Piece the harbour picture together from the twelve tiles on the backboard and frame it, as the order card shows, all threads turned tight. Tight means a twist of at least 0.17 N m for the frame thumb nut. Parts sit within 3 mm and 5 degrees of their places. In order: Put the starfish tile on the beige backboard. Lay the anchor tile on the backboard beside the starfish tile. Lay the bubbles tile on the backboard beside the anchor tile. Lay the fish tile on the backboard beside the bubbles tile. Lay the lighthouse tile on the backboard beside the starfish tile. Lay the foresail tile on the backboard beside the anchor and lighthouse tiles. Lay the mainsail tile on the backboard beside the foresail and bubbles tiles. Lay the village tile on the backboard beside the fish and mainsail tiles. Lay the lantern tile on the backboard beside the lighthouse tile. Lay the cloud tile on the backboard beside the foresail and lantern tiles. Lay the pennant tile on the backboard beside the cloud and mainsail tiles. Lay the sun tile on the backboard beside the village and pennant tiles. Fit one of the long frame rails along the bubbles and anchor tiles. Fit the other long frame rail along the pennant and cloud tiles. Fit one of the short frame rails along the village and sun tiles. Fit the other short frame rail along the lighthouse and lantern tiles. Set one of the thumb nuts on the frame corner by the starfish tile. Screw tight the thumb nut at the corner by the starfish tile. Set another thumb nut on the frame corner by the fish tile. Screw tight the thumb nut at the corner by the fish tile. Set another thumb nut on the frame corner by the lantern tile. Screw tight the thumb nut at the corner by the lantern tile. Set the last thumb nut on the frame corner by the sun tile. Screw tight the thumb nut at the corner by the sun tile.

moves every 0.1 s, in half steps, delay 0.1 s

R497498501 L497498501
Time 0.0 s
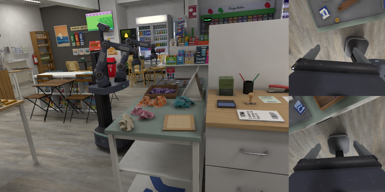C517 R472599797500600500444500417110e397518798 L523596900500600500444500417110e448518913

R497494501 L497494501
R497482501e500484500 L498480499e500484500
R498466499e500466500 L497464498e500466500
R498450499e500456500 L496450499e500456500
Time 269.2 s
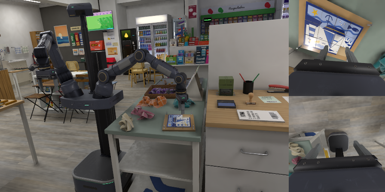C517 R345576553500600500405500532110e325495626 L550631568501600500475500597057e489529600

L421460528499416502500
L419462530500414500500
L421466528500418500500
L431474523502428501500
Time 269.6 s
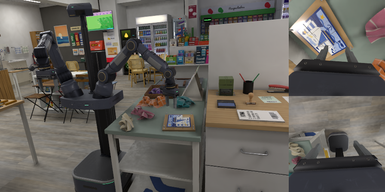C517 R345576553500600500405500532110e325495626 L536623573501600500429501571057e480517602

L446480519501442503500
L465488513499464502500
L482494509500482500500
L492498504
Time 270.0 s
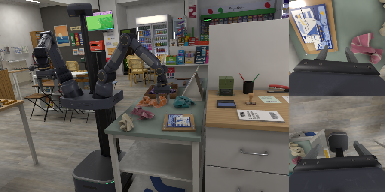C517 R345576553500600500405500532110e325495626 L524619576500600500406500535057e472508603

hold
hold
hold
B499500500
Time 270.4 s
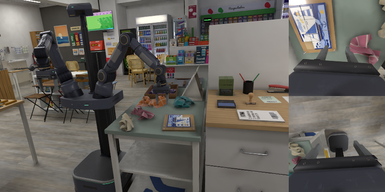C517 R345576553500600500405500532110e325495626 L523619577500600500406500533057e471508603

B495500500
B490500500
B485500500
B479500500
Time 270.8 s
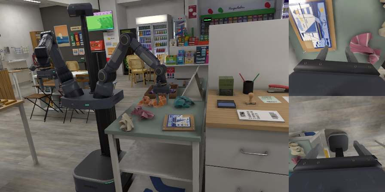C517 R346576556500600500405500532110e326495628 L524619579500600500406500533057e472508605

B474500500
B469500501
B465500501
B461500500
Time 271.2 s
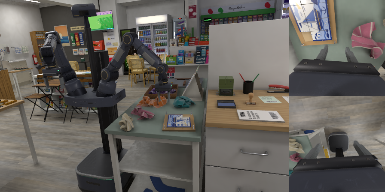C517 R350576567500600500405500531110e329495638 L528619590500600500406500533057e475508615

B456499500
B450499501
B447500501
B443500500
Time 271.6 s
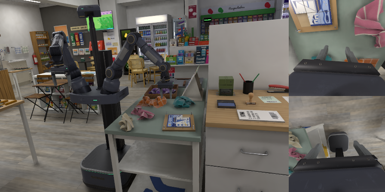C517 R356576585500600500405500531110e335495656 L534619609500600500405500533057e481508633

B441500500
B436499501
B433499501
B431500501
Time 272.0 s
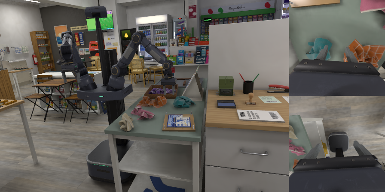C517 R365576614500600500405500531110e345495686 L543619638500600500405500533057e491508664

B430500501
B428500501
B425499501
B425500501
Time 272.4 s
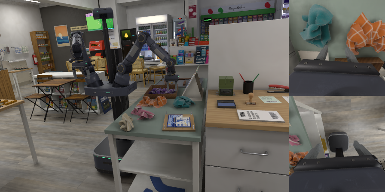C517 R374576639500600500405500531110e352495708 L551619663500600500405500532057e498508686

B423499501
B424500500
B423500501
B424500501
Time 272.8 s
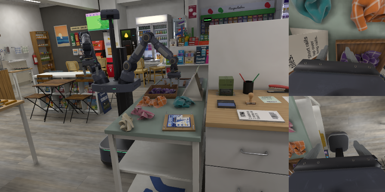C517 R384576670500600500405500531110e362495738 L561619694500600500405500532057e508508717

L499498502 B424499501
B424499500
B426499501
B429500501
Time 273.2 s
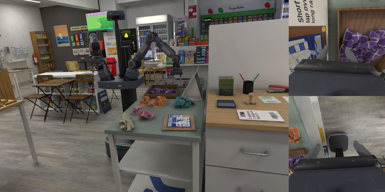C517 R393576701500600500405500530110e372495769 L571619726500600500405500532057e518508748

L500498500500498500500 B431500501
B434500500
B436499501
B440499501
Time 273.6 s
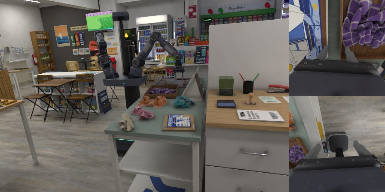C517 R403576731500600500405500530110e383495803 L581619757500600500405500531057e528508783

B441500501
B446500500
B450500500
B455500501
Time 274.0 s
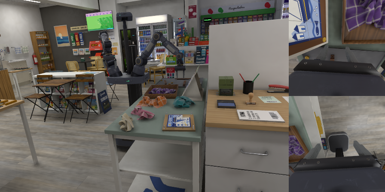C517 R410576751500600500405500530110e388495821 L588619777500600500405500531057e534508800

L496498499 B459500501
B464499500
B469500500
B473500500
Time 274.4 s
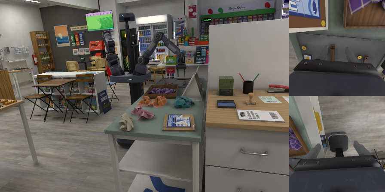C517 R415576767500600500405500530110e393495838 L592619793500600500405500531057e539508818

B478500500
B483500500
B489500501
B494500500
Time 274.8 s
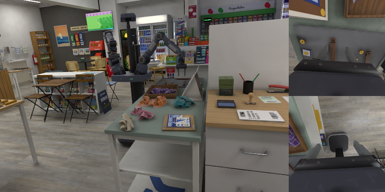C517 R418576776500600500405500530110e396495847 L595619802500600500405500531057e542508827

hold
hold
hold
hold
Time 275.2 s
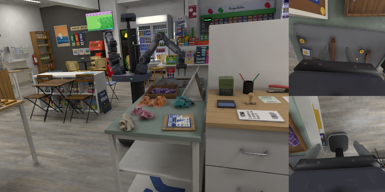C517 R418576776500600500405500530110e397495849 L595619802500600500405500531057e543508828

hold
L505498503500496500500
L513498506500488500500
L534502511500472500500
L556506514500454500500
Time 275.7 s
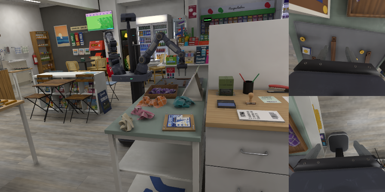C517 R418576776500600500405500530110e397495849 L599619803500600501402500521057e544510827

L580512518500436500500
L596520522498422499500
L601528525498418499500
L606536526500414500500
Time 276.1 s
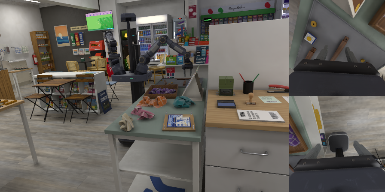C517 R418576776500600500405500530110e397495849 L618624807500600500405500468057e554522823

L604542524500416500500
L602548523499418497500
L590546520499428497500
L571540516498442499500
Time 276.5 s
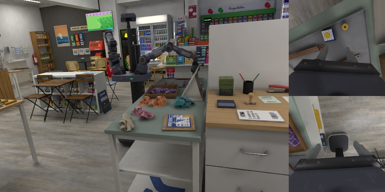C517 R418576776500600500405500530110e397495849 L639634811500600501438500421057e567545823

L544526510498464499500
L522514507499482497500
L508502503499492497500
hold
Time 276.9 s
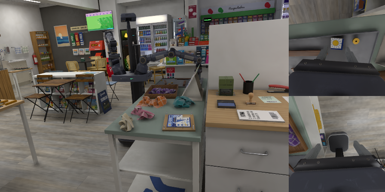C517 R418576776500600500405500530110e397495849 L645638813500600500453500412057e571555825

L499498502500500500500
hold
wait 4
L499500502
L499504502
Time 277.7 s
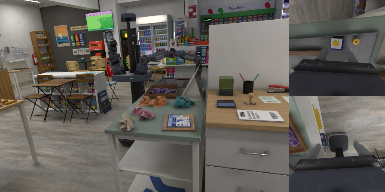C517 R418576776500600500405500530110e397495849 L646638813500600500454500411057e571556825

L496512502
L496520502
L497526501
L499528502
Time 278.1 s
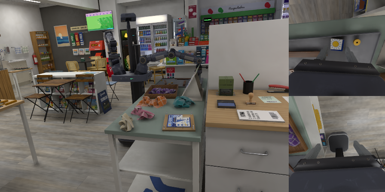C517 R418576776500600500405500530110e397495849 L645641812500600500454500411057e572557825

L499528502
L499524502
L499516502
L498506503
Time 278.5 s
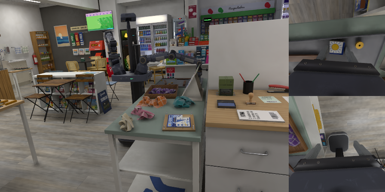C517 R418576776500600500405500530110e397495849 L645647812500600500454500411057e573562825

L498500503
hold
hold
L499498502500500500486
hold
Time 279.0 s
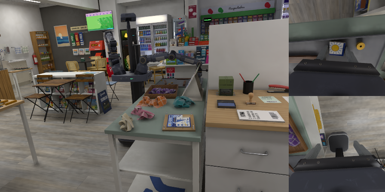C517 R418576776500600500405500530110e397495849 L645648812500600500454500411057e573562825

hold
hold
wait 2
L498496503
L498490503
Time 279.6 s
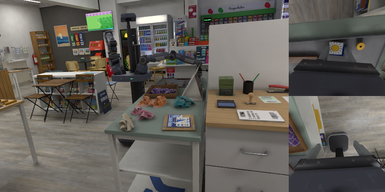C517 R418576776500600500405500530110e397495849 L645648812500600500454500411049e573562825

L499478502
L497462501
L494452501500504500500
L489450505500508500500
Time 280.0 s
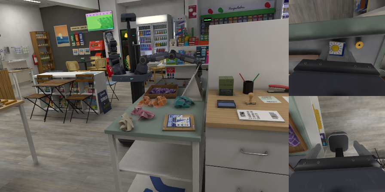C517 R418576776500600500405500530110e397495849 L645644812500600500454500411049e572560825

L476454510500522500500
L458456515500540500500
L439456522500558500500
L424454526500572500500
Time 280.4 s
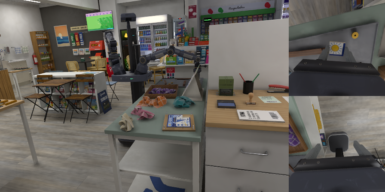C517 R418576776500600500405500530110e397495849 L641635814500600500440500420049e568546824

L414454531500582500500
L412458530501584503500
L409462531501586503500
L414466531500582500500
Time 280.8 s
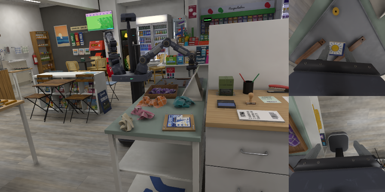C517 R418576776500600500405500530110e397495849 L624625819501600500406501465049e558524828

L421470528500576500500
L434478523502564501500
L452486518501548503500
L471492511499528502500
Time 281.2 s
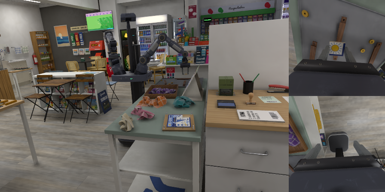C517 R418576776500600500405500530110e397495848 L608620825501600500402501519049e548510834

L488496507500512500500
L495496504
hold
L499498502
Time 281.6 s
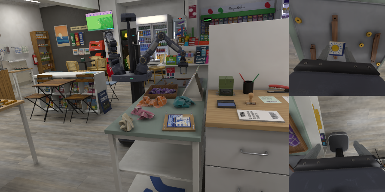C517 R418576776500600500405500530110e397495848 L604619826500600500405500532049e546508836

hold
B501500500
B505500500
B511500500
B516500500
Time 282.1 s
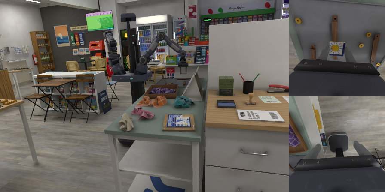C517 R417576775500600500405500530110e396495846 L604619824500600500405500532049e545508834

B522500500
B528500500
B533500499
B537500499
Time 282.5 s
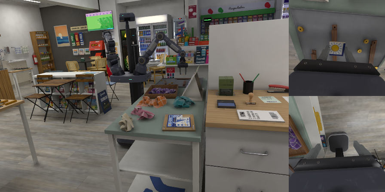C517 R414576766500600500405500530110e394495839 L601619815500600500405500532049e543508826

B542501500
B547501500
B553500499
B556500499
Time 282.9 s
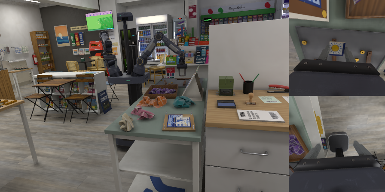C517 R409576748500600500405500530110e389495822 L595619797500600500405500532049e538508809

B559500500
B564500500
B566500499
B570501499
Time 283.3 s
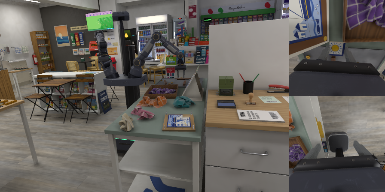C517 R400576720500600500405500530110e379495792 L586619769500600500405500532049e528508779

B571501499
B573500499
B575500499
B575500500
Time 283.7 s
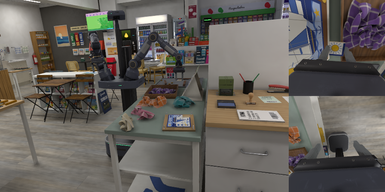C517 R392576694500600500405500530110e372495770 L578619742500600500405500532049e521508756

B576500500
B575500499
B576501499
B575501499
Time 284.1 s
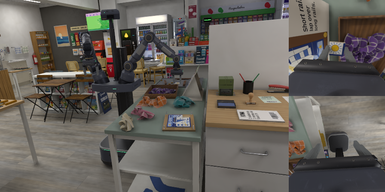C517 R381576663500600500405500531110e362495739 L568619711500600500405500533049e511508725

B575501499
B571500499
B571500499
B569500500
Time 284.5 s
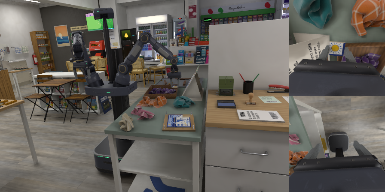C517 R372576634500600500405500531110e353495710 L559619681500600500406500533049e502508695

B566500500
B562500499
B559500499
B554501499
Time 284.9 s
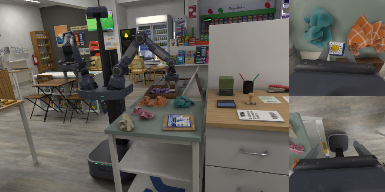C517 R363576607500600500405500531110e344495683 L550619654500600500406500533049e493508668

B551501500
B546500500
B541500500
B537500499
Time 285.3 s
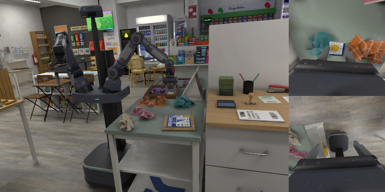C517 R357576587500600500405500531110e337495662 L544619635500600500406500533049e486508647

B532500499
B527500500
B521500500
B515500500
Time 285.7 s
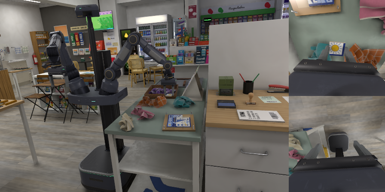C517 R352576574500600500405500531110e332495647 L539619621500600500406500533049e481508632

B509500500
hold
hold
hold
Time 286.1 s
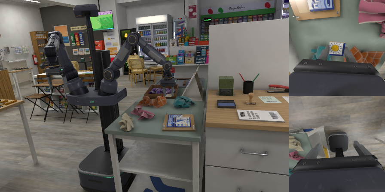C517 R352576572500600500405500531110e332495645 L539619619500600500406500533049e481508630

L501498498500504500500
L505500489500512500500
L516502472500528500500
L529506457500546500500
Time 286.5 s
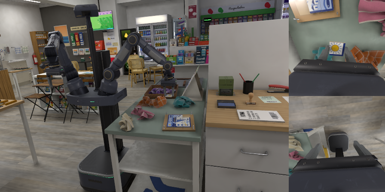C517 R352576572500600500405500531110e332495645 L540619618500600500408500539049e481508630

L543512440500564500500
L549520427498576499500
L554528420498584499500
L555536419498584499500
